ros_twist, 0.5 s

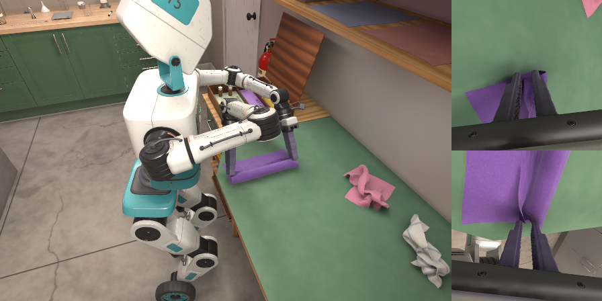R 253 -33 39, -2 -57 -82, 36 -77 53, 16. L 526 56 31, 23 -53 -81, 20 -79 58, 19. Base. Camera 215 -790 812, 2 75 -66, 100 -4 -1

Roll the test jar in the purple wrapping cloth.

right_twist: {linear: {x: 0.030, y: -0.047, z: 0.068}, angular: {x: 0.46, y: 0.12, z: -0.27}}
right_gripper: {position: 0.027}
left_twist: {linear: {x: -0.002, y: 0.048, z: 0.060}, angular: {x: 0.04, y: 0.02, z: 0.00}}
left_gripper: {position: 0.027}
cmd_vel: {linear: {x: 0.000, y: 0.000}, angular: {z: 0.000}}
